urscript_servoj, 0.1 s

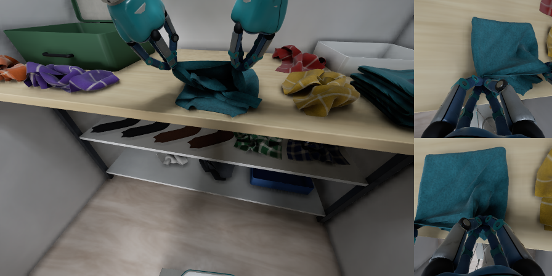R joints 88 34 -79 98 -111 75 47, 507 -38 890, 37 10 -93, -72 -60 -35, 0, tips 0 -6 124, 5 0 124, 0 5 125, -7 0 123. L joints 69 51 -64 118 -127 72 31, 499 118 892, 50 -25 -83, 48 -71 50, 1, tips 0 7 124, 8 0 123, 0 -8 124, -6 0 123. Torso joints 384. Base. Head 5 42. Camera 161 7 982, 74 7 -67, 9 -100 0
servoj([1.5413, 0.5958, -1.3726, 1.7191, -1.9417, 1.3132, 0.8278]) # right
rq_move(255) # right
set_thumb([0.000, -0.006, 0.124]) # right
set_index([0.005, 0.000, 0.124]) # right
set_middle([0.000, 0.005, 0.125]) # right
set_ring([-0.007, 0.000, 0.123]) # right
servoj([1.2055, 0.8867, -1.1251, 2.0539, -2.2122, 1.2614, 0.5472]) # left
rq_move(252) # left
set_thumb([0.000, 0.007, 0.124]) # left
set_index([0.008, 0.000, 0.123]) # left
set_middle([0.000, -0.008, 0.124]) # left
set_ring([-0.006, 0.000, 0.123]) # left
set_torso([0.384])
set_base([0.000, 0.000, 0.0000])
set_head([0.0888, 0.7320])

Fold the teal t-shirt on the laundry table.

servoj([1.5442, 0.5960, -1.3704, 1.7195, -1.9383, 1.3159, 0.8274]) # right
set_thumb([0.000, 0.024, 0.100]) # right
set_index([-0.033, 0.000, 0.086]) # right
set_middle([0.000, -0.034, 0.086]) # right
set_ring([0.031, 0.000, 0.088]) # right
servoj([1.2114, 0.8858, -1.1244, 2.0522, -2.2063, 1.2676, 0.5450]) # left
rq_move(254) # left
set_thumb([0.000, -0.010, 0.114]) # left
set_index([-0.011, 0.000, 0.111]) # left
set_middle([0.000, 0.014, 0.110]) # left
set_ring([0.013, 0.000, 0.110]) # left
set_head([0.0878, 0.7300])
